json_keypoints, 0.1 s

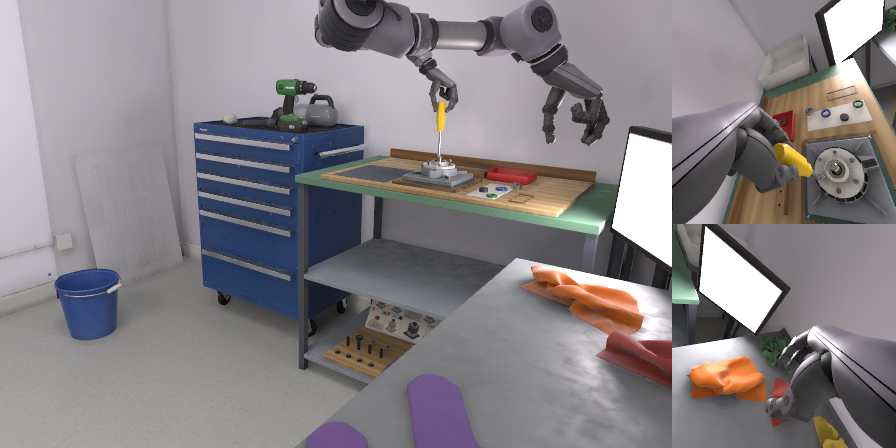R 380 -400 1120, 0 0 -100, 98 -18 0, 53, tips 15 13 124, 24 81 125, 5 81 126, -11 40 66, -27 38 59. L 440 458 1106, -3 -4 -100, -95 31 2, 21, tips 15 -25 124, 22 -61 125, 5 -62 124, -12 -43 55, -28 -40 51. Base. Camera -215 -1330 1243, 15 95 -29, 99 -15 1
{"right": {"points": [380.5, -400.1, 1240.2, 344.6, -393.4, 1120.3, 416.1, -406.1, 1120.2], "thumb": [14.8, 13.2, 124.3], "index": [23.6, 80.7, 125.3], "middle": [5.0, 80.9, 125.7], "ring": [-11.3, 39.7, 66.0], "little": [-27.1, 37.8, 59.1]}, "left": {"points": [443.6, 463.4, 1225.6, 420.0, 464.7, 1106.1, 459.2, 451.9, 1105.4], "thumb": [14.8, -25.1, 124.1], "index": [21.7, -61.0, 125.4], "middle": [5.0, -61.7, 124.2], "ring": [-11.8, -42.7, 55.2], "little": [-27.7, -40.0, 50.9]}, "base": [0.0, 0.0, 0.000]}

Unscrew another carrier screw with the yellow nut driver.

{"right": {"points": [379.9, -400.7, 1240.6, 343.9, -394.2, 1120.6, 415.7, -407.0, 1120.5], "thumb": [15.4, 12.5, 124.1], "index": [23.8, 81.2, 125.3], "middle": [5.0, 80.7, 125.7], "ring": [-11.4, 39.7, 66.1], "little": [-27.1, 37.8, 59.2]}, "left": {"points": [440.1, 461.8, 1223.6, 426.5, 454.1, 1103.9, 452.8, 457.9, 1103.6], "thumb": [19.9, -63.5, 108.1], "index": [19.7, -41.5, 116.9], "middle": [5.0, -40.9, 112.8], "ring": [-11.6, -42.5, 55.5], "little": [-27.4, -39.5, 51.1]}}
